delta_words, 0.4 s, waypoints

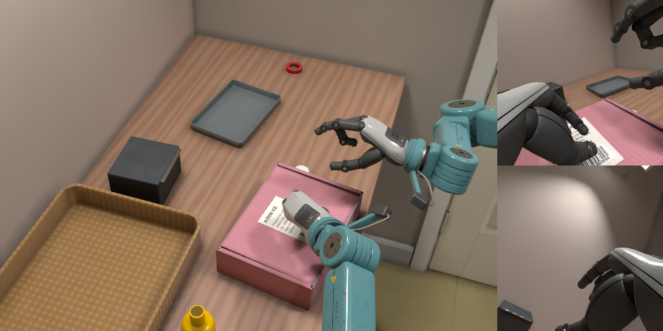R 158 774 851, -84 50 21, -42 -85 33, 39, tips 15 10 124, 15 84 125, 7 43 74. L 122 861 767, 17 79 59, 78 26 -57, 4, tips 15 -33 124, 16 -60 125, 6 -44 75. Base. Camera 960, 1 69 72, 100 -1 0

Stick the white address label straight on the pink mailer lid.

R right 0 close 1t500500500i500500500m500500500 L left 2 up 26 near 11 open 18t500514500i499485500m500500500 B500500500
